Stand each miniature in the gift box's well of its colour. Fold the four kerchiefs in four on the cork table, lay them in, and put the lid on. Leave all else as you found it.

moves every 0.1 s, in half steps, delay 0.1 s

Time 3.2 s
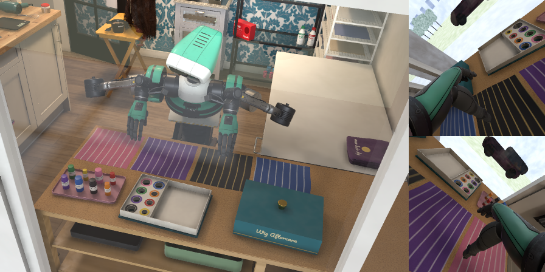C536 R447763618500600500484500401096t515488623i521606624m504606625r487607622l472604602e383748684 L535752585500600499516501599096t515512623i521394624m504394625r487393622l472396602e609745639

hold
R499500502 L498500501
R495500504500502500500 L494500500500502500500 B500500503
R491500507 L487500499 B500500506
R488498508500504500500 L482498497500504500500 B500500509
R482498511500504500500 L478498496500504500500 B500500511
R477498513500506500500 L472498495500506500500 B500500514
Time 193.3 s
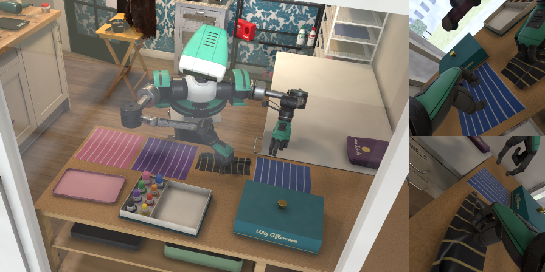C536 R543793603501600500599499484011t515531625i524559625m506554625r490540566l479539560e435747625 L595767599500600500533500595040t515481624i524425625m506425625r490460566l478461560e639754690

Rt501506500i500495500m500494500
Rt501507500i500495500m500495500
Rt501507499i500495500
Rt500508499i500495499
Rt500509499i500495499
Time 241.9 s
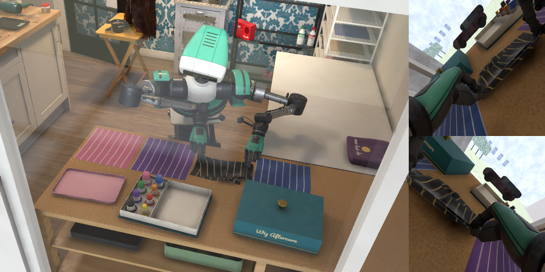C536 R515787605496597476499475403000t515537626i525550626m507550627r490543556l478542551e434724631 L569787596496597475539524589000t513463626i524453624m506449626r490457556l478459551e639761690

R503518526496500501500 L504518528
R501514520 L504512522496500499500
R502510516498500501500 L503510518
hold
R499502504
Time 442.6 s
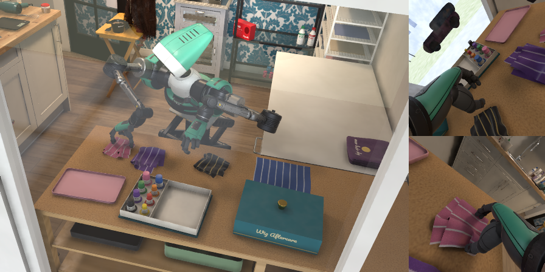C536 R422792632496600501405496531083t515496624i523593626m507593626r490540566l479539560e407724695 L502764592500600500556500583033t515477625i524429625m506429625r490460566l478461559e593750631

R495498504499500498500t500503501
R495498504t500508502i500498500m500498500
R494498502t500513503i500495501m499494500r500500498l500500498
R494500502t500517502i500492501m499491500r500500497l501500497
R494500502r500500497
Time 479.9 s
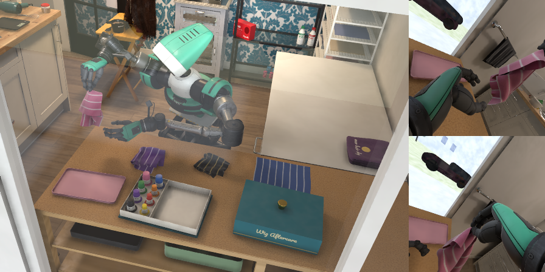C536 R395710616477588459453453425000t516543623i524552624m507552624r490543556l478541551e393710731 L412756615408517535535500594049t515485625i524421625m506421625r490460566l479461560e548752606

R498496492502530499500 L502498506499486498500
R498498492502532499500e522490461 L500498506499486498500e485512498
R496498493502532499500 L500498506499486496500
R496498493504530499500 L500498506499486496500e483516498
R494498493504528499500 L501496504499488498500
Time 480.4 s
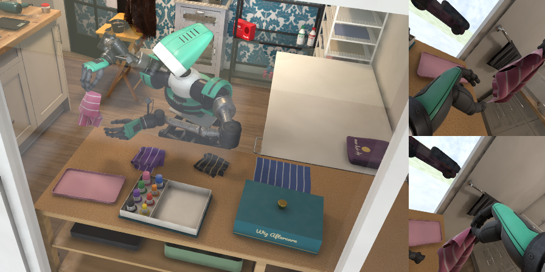C536 R394709615469589467436454438000t516543623i524553624m507552624r490543556l478541551e397707723 L412756616405519524525500597049t515485625i524421625m506421625r490460566l479461559e545755606

R496496495502526501500 L501500504500490500500e485518500
R499498496502520501500i498492497 L501498504500492500500e487518499
R499498498502514499500 L499500504499494498500e487518499
hold
R500498500 L501498502500498500500
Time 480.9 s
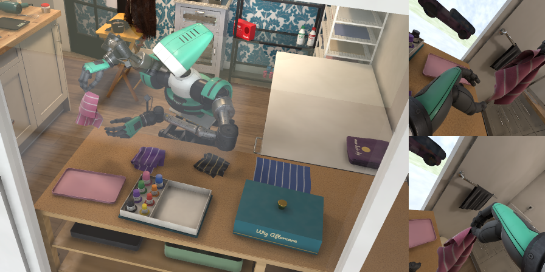C536 R393709614464590476425456450000t516543623i524553625m507552624r490543556l478541551e404705716 L413756616403521516516500599049t515485625i524421625m506421625r490460566l479461559e542758606

hold
hold
hold
hold
L491500507t500494500i500505500m500505500
L484502511i500510500e478516502
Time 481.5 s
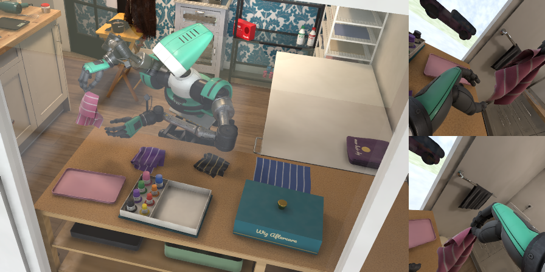C536 R393709614464590476425456451000t516543623i524553625m507552624r490543556l478541551e404705716 L413755616403521515515500599049t515485625i524421625m506421625r490460566l479461559e542759606

L473504516t500494500i500505500m500505500e466528503
L467504517t500495500i500504500m500505500e458536505
L461504515t500496500i500502500m500505500e452534507
L460502513t500496499m500502500e454524507
L463502508t500499500m500501500
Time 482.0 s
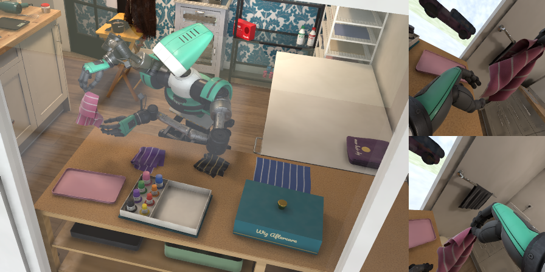C536 R393709614464590476425457451000t516543623i524553625m507552624r490543556l478541551e404705716 L405756620403521515515499599032t515477625i524430625m506430625r490460566l479461560e533765607

L469504507t500495499i500502500m500502499
L476502504t500490498i499504499m500505498r500499498l500500498
L485500504t500501500i500500501m500501500r500500501l501500500
L492500502i500499501m500499501r500500501
Ll500500501
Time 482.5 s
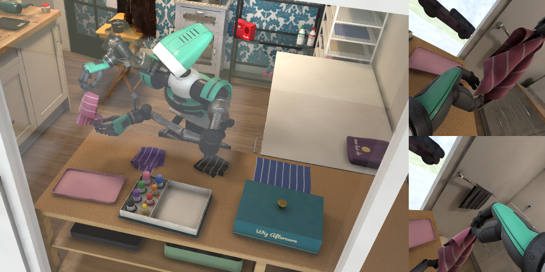C536 R393709614464590476425456451000t516543623i524553625m507552624r490543556l478541551e404705716 L398757621403521515515499599024t515472624i523432625m506432624r490460565l479461559e525767608

hold
hold
Lt500495500i500507499m500505500
hold
Li500506500m500505500
Lt500496500i500504500m500505500
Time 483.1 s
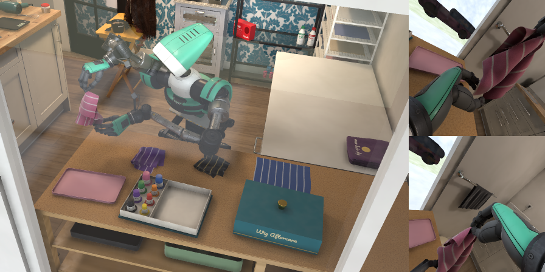C536 R393709614464590476425456451000t516543623i524553625m507552624r490543556l478541551e404705716 L398757621403521515515499599022t515472624i524436625m506435625r490460566l478461560e525767608

Li500504500m500505500
Lt500497500i500505500m500505500
Lt500496500i500505500m500505500
Lt499496500i500505500m500505500
Lt499496500i500506500m500505500
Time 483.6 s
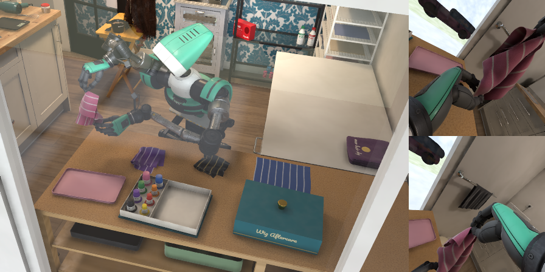C536 R393709614464590476425457451000t516543623i524553625m507552624r490543556l478541551e404705716 L398757621403521515515499599010t516467624i524443626m506442625r490460566l478461560e525767608

Lt500496500i500505500m500505500
Lt500496500m500504500
Lt500496500i500505499m500505500
Lt500495500m500505500
Lt500495500i500504499
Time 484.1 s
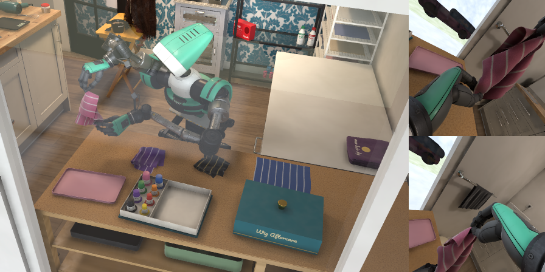C536 R393709614464590476425456451000t516543623i524553625m507552624r490543556l478541551e404705716 L398757621403521515515500599000t515462625i524449626m506449626r490460566l478461560e525767608

Lt500493499m500504499
Lt501493498i499503499m500505498
Lt501487496i497506498m499508496r500500498l501500498
Lt501482493i497508496m498510494r500500497
Lt501481493i497509496m498510494r500500497l501500497
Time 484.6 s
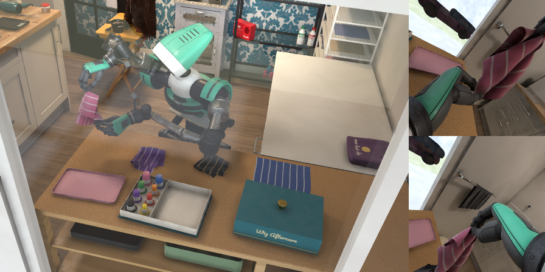C536 R393709614464590476425456451000t516543623i524553625m507552624r490543556l478541551e404705716 L398757621403521515515500599000t515462626i524452625m507450627r490460565l479461559e525767608

Lr500500497
Li497507497r500500497l501500498
Lr500500497l500500498
Lr500500497l500500498
Ll500500498
Lr500499497l500499498
Ll500499498
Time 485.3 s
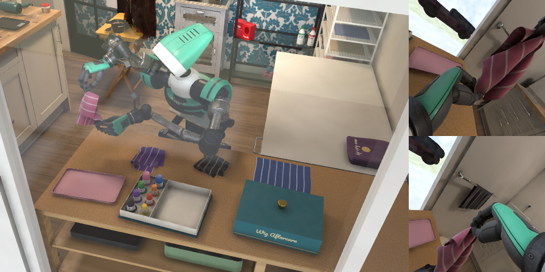C536 R393709614464590476425456451000t516543623i524553625m507552624r490543556l478541551e404705716 L398757621403520515515499599000t515461625i525453625m505450626r490460559l479460553e525767608

hold
Lr499499499l500499499
Ll500499499
Lr500499499
Lr500498499l500499499
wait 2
Le503474495
Le506450490
Le506434490
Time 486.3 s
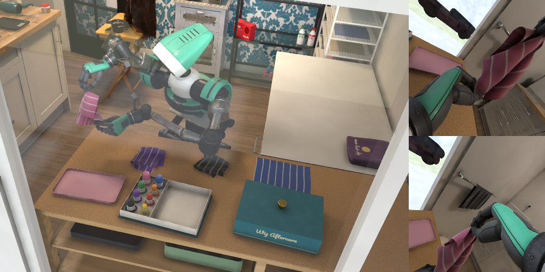C536 R393709614464590476425457451000t516543623i524553625m507552624r490543556l478541551e404705716 L398757621403521515515499599000t515461625i525453625m505450626r490457556l478458551e525766608

Le504434493
L500496500e503432497
Le502434499
L501496498e501442502
Le501468502
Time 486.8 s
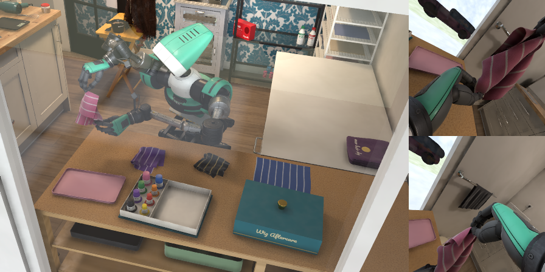C536 R393709614464590476425456451000t516543623i524553625m507552624r490543556l478541551e404704716 L398757621403520515515500599000t515461625i525453625m505450626r490457556l478458551e526749606

hold
hold
hold
hold
hold
hold
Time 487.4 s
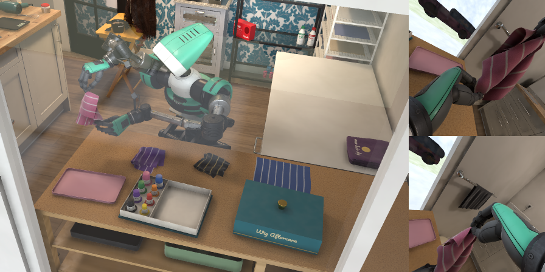C536 R393709614464590476425457451000t516543623i524553625m507552624r490543556l478541551e404704716 L398757621403521515516500599000t515461625i525453625m505450626r490457556l478458551e526745606

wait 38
R497502503499494498500 L514492498496502495500e516502498
R495508504499488496500 L528486496493504490500e532504495
R490512507496480493500 L543476492491508482500e548502495
R490516507495474491500 L554470491488510478500e558486499
R486516508495472491500 L559464488485510477500
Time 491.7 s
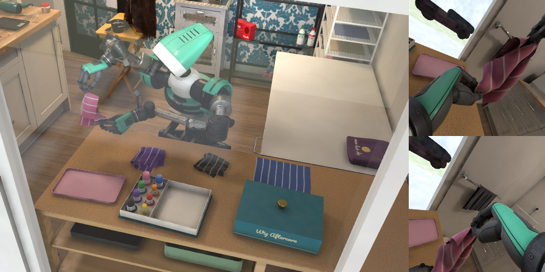C536 R392711614469591471428458444000t516543623i524553625m507552624r490543556l478541551e401706719 L404754620406530517519503598000t515461625i525453625m505450626r490457556l478458551e531746606

R486518508497472490500 L557464490485510475500
R486520510497472490500 L555462489487510475500
R488520508497472490500 L549460489487510477500
R493514504496482493500 L531472493491508484500
hold
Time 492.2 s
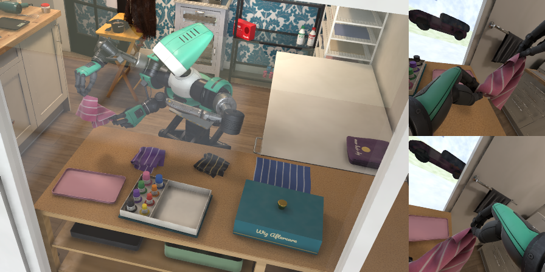C536 R389716616484592464441462429000t516543623i524552625m507552624r490543556l478541551e391714727 L418746617416550519528510595000t515461625i525453625m505450626r490457556l478458551e546738607

L502498499
hold
hold
R501498502
hold
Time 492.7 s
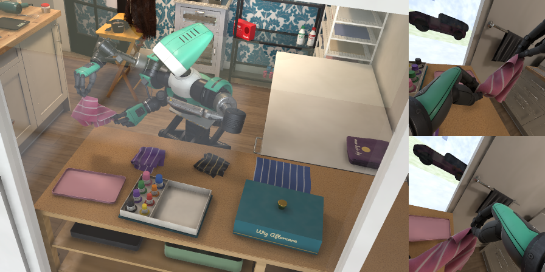C536 R389716616485592463441462429000t516543623i524552625m507552624r490543556l478541551e390715729 L419746617417552520529510595000t515461625i525453625m505450626r490457556l478458551e548736608

R501498502
hold
hold
hold
R497510503501490496500 L509482495492500492500
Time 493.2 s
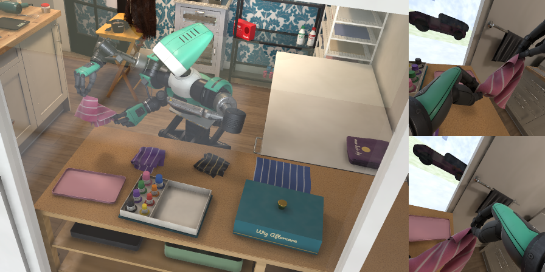C536 R389716616485592463441462429000t516543623i524552625m507552624r490543556l478541551e390715729 L419746617417552520529510595000t515461625i525453625m505450626r490457556l478458551e548736608

R493520506501478489500 L516464491483502484500
R492528508500474485500 L518448489476502482500e506458513
R492528508500474484500 L514446490476502482500
R496530507502474483500e483528519 L511444489476500480500
R495530505502474483500 L511442489476500480500
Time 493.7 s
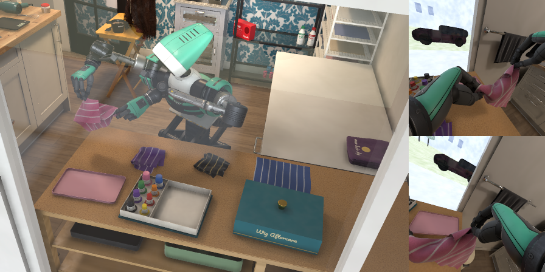C536 R388722617501593462451467419000t516543622i524552624m507552624r490543556l478541551e386721732 L423737614425565511532521592000t515461625i525453625m505450626r490457556l478458551e549730610

R498534507502476483500 L512440490476502480500
R498536507501476481500 L512442490478502481500
R498534507501474481500 L509442489478502481500
R495534505502474483500 L509444487476500482500
R497532505502478485500 L509448489477500484500e488466516
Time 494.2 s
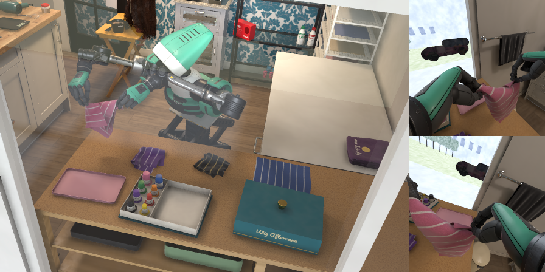C536 R388731619523591466466475409000t515543622i523552624m507552624r490543556l478541551e382729735 L426723611437577498537533587000t515461625i525453625m505450626r490457556l478458551e546721612

R499528504503480487500 L508456492481500484500e492470515
R499520504501486489500 L507466494486500487500e493476512
R499514502500490492500 L505476496490500493500
R501508502501494496500 L503486497
L502494499498500499500
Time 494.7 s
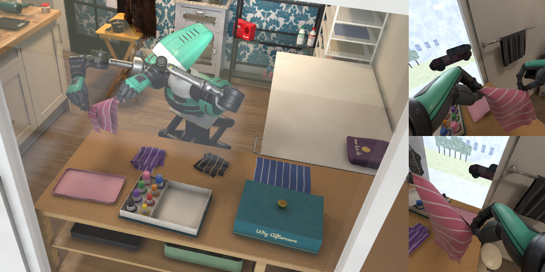C536 R388736620536589471476479405000t515543622i523552624m507552625r490543556l478541551e380735734 L427714609445583487541541581000t515461625i525453625m505450626r490457556l478458551e543715616

hold
hold
hold
hold
hold
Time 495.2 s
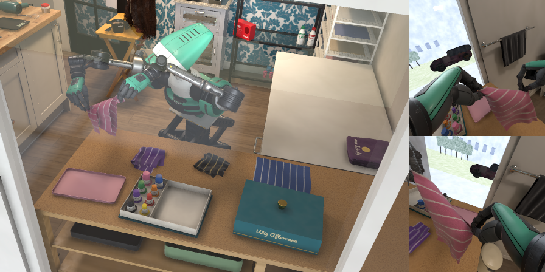C536 R388736620537589472477479405000t515543622i523552624m507552625r490543556l478541551e380735734 L428714609446583486542541581000t515461625i525453625m505450626r490457556l478458551e543715616

hold
hold
hold
hold
hold
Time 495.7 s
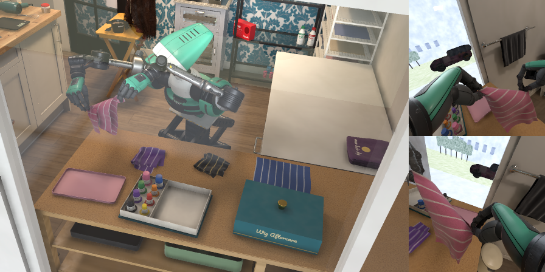C536 R388736620536589472477479405000t515543622i523552624m507552625r490543556l478541551e380735734 L428714609446583486542541581000t515461625i525453625m505450626r490457556l478458551e543715616

hold
hold
hold
Rt502513495i498495498m499494497
Rt501499499i500506500m499505499r500499502l501500501
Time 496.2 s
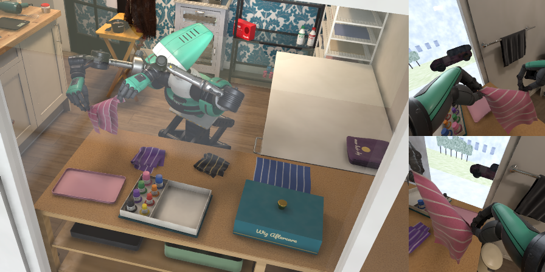C536 R388736620536589472477479405000t515543622i523552624m507552625r490543556l478541551e380735734 L428714609446583486542541581000t515461625i525453625m505450626r490457556l478458551e543715616

Rt500481502i500516501m500518501r500499505l500499503
Rt500471502i501525501m500522501r500498505l500498505
Rt499472502i500520501m500521501
Rt499486500i500512500r500500502
Rr500500502l501500502
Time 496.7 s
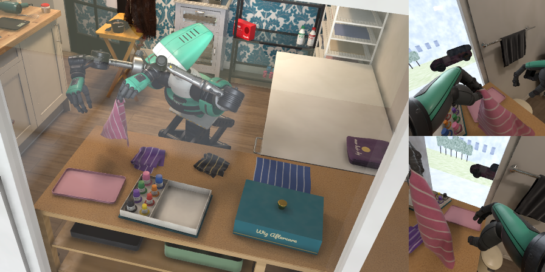C536 R388736620536589472477479405046t515516624i524577626m506576625r490541561l478539556e380735734 L428714609446583486542541581000t515461625i525453625m505450626r490457556l478458551e543715616

Rr500500502
Rr500500502l501500502
Rr500500502l500500502
hold
Rr500499501
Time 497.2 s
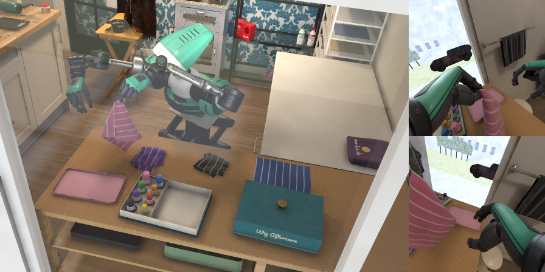C536 R388736620536589472477479405051t515514624i524579626m506579625r490541565l478539559e380735734 L428714609446583486542541581000t515461625i525453625m505450626r490457556l478458551e543715616

Rr500499501
hold
hold
hold
hold
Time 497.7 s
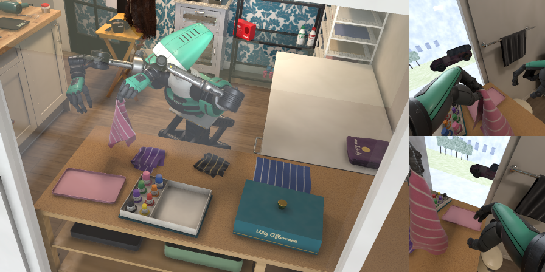C536 R388736620536589472477479405051t515514624i524579626m506579625r490540566l478539559e380735734 L428714609446583486542541581000t515461625i525453625m505450626r490457556l478458551e543715616

hold
hold
hold
R496508501500498494500 L500494500
R492516502500496485500 L498488501498500501500
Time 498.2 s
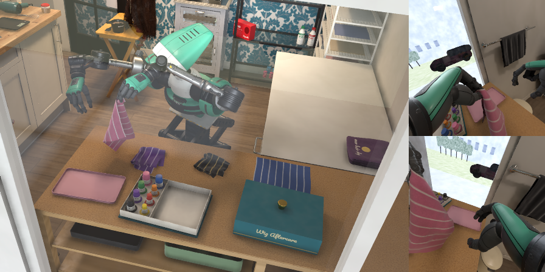C536 R388736620537589472477479405051t515514624i524579626m506579625r490540566l478539559e380735734 L428714609446583486542541581000t515461625i525453625m505450626r490457556l478458551e543715616

R485526506500494477500 L496482501496500501500
R483530507499494473500 L495480504494498500500
R483534507500492471500 L497478503494498500500
R483534507500492471500 L497476503494498500500
R485536506500490471500 L498476501494500502500
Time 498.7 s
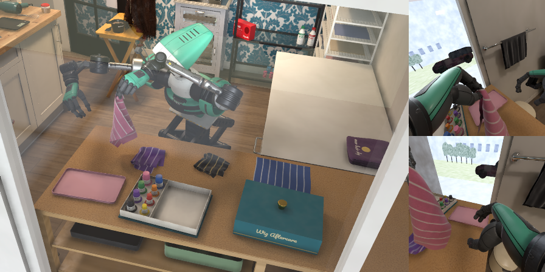C536 R386743621556579474478484404051t515514624i524579626m506579625r490540566l478539559e379741734 L427710609446582483541544580000t515461625i525453625m505450626r490457556l478458551e542713617

R485536506500492471500 L496478501494500502500
R485536506500492471500 L494478502494498500500
R485536504500492471500 L495478504494498500500
R485532504501492473500e503524487 L497480503494498502500e487500499
R489528505500492477500e503518489 L499482502494500502500e488506495
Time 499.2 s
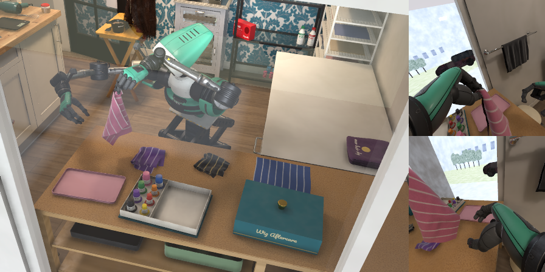C536 R382752623575562479482489402051t515514624i524579626m506579625r490540566l478539559e379750732 L426704609446581478540548578000t515461625i525453625m505450626r490457556l478458551e539711618

R493520504499494482500 L498486501
R495516504501496487500 L498488501
R496506501500498494500
R498502501
hold
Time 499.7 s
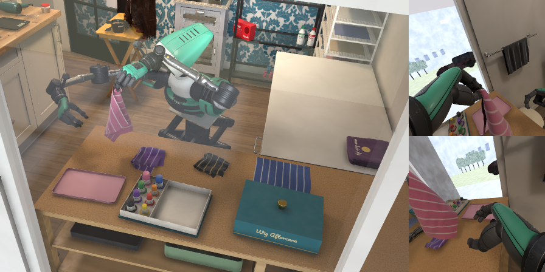C536 R381755623583553482485491402051t515514624i524579626m506579625r490540566l478539559e379754730 L425701609445580476540550577000t515461625i525453625m505450626r490457556l478458551e537711618

hold
hold
hold
hold
hold
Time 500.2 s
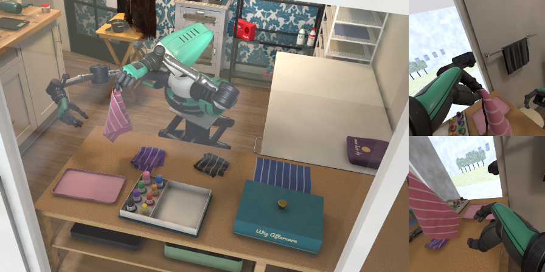C536 R381756623583553482485491402051t515514624i524579626m506579625r490540566l478539559e379754730 L425702609445580476540550577000t515461625i525453625m505450626r490457556l478458551e537711618

hold
hold
hold
hold
hold
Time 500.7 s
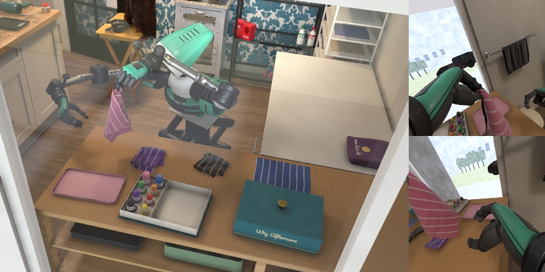C536 R381756623583553482485491402051t515514624i524579626m506579625r490540566l478539559e379754730 L425702609445580476540550577000t515461625i525453625m505450626r490457556l478458551e537711618

hold
hold
hold
hold
hold
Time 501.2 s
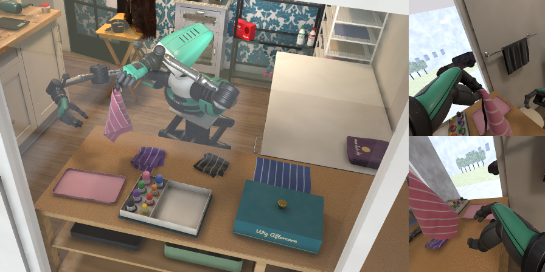C536 R381756623583553482485491402051t515514624i524579626m506579625r490540566l478539559e379754730 L425702609445580476540550577000t515461625i525453625m505450626r490457556l478458551e537711618

hold
hold
hold
hold
hold
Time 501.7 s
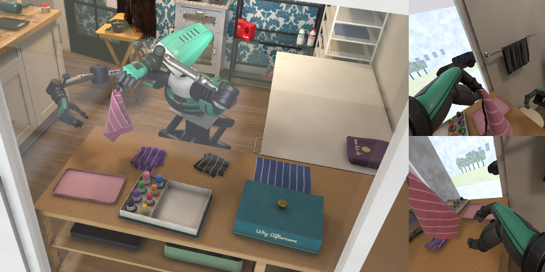C536 R381756623583553482485491402051t515514624i524579626m506579625r490540566l478539559e379754730 L425702609445580476540550577000t515461625i525453625m505450626r490457556l478458551e537711618

hold
hold
hold
hold
hold
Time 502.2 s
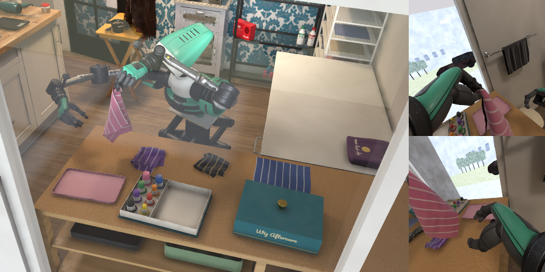C536 R381756623583553482485491402051t515514624i524579626m506579625r490540566l478539559e379754730 L425702609445580476540550577000t515461625i525453625m505450626r490457556l478458551e537711618

hold
hold
hold
hold
hold
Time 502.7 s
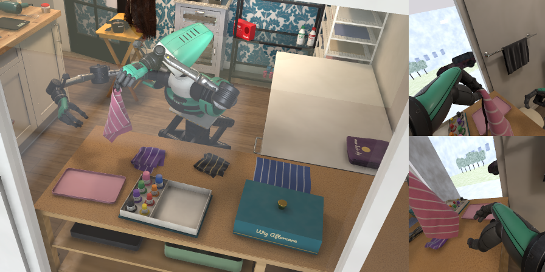C536 R381756623583553482485491402051t515514624i524579626m506579625r490540566l478539559e379754730 L425702609445580476540550577000t515461625i525453625m505450626r490457556l478458551e537711618

hold
hold
hold
hold
hold
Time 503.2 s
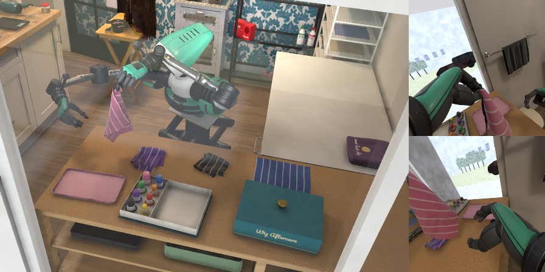C536 R381756623583553482485491402051t515514624i524579626m506579625r490540566l478539559e379754730 L425702609445580476540550577000t515461625i525453625m505450626r490457556l478458551e537711618

hold
hold
hold
hold
hold
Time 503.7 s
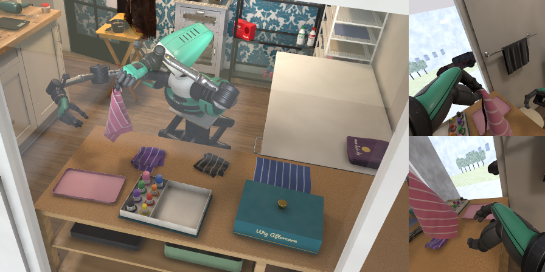C536 R381756623583553482485491402051t515514624i524579626m506579625r490540566l478539559e379754730 L425702609445580476540550577000t515461625i525453625m505450626r490457556l478458551e537711618

hold
hold
hold
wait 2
L501498502500506500500
L501498502500516500500
